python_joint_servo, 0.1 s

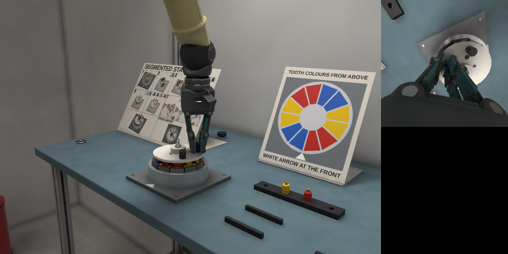R joints 142 10 3 113 -20 -30 142, 686 -262 100, 1 1 -100, -78 63 0, 12. Torso joints 655. Base. Camera 92 -854 368, 67 70 -26, 72 -69 0
arm.servo_j([2.482, 0.183, 0.053, 1.967, -0.342, -0.531, 2.477])
arm.gripper.move(0.012)
torso.move(0.655)
base.move(0.000, 0.000, 0.000)

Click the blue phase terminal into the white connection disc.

arm.servo_j([2.487, 0.186, 0.054, 1.971, -0.340, -0.527, 2.476])
arm.gripper.move(0.000)
